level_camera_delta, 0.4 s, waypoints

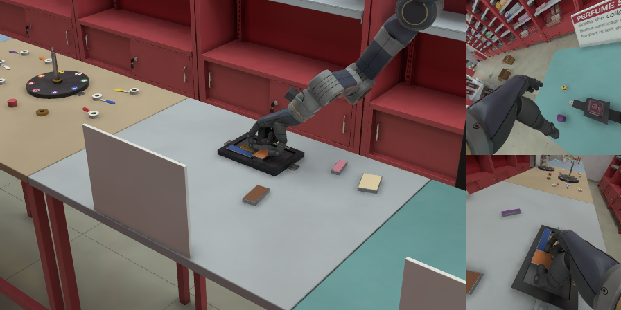R 58 854 1527, -28 88 -37, -77 2 64, 18, tips 17 24 107, 17 69 108, 7 45 62, -10 43 56, -22 42 51. L 715 606 1045, -2 100 -2, -12 2 99, 96, tips 15 12 123, 21 -106 124, 4 -106 125, -13 -107 122, -28 -104 102. Base. Camera 1695, -1 49 87, 100 2 0

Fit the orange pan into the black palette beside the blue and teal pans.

R497504499500500500485t500505498i501494498m500500500r500500500l501499500 L500500500 B500500500
